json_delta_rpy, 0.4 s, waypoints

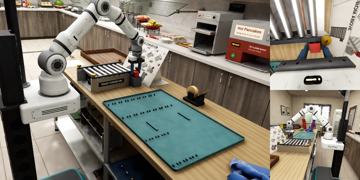R 653 99 105, 0 1 -100, 100 4 0, 48. Base. Camera -241 -1178 635, 53 75 -39, 83 -55 6

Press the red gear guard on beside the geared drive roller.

{"arm": {"position": {"x": 0.2, "y": 0.0, "z": 40.4}, "grip": 0.64}, "base": {"forward": 0.1, "left": 0.0, "turn_left": 0.0}}
